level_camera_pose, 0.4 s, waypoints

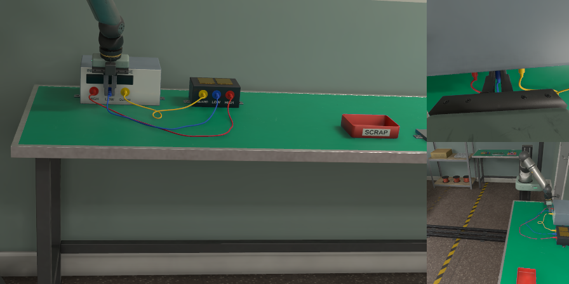R -285 614 2162, -3 98 21, 99 1 13, 11. Base. Camera 666, 2 33 94, 100 -7 0
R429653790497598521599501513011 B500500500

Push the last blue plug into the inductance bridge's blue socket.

R428653794497597522599500513000
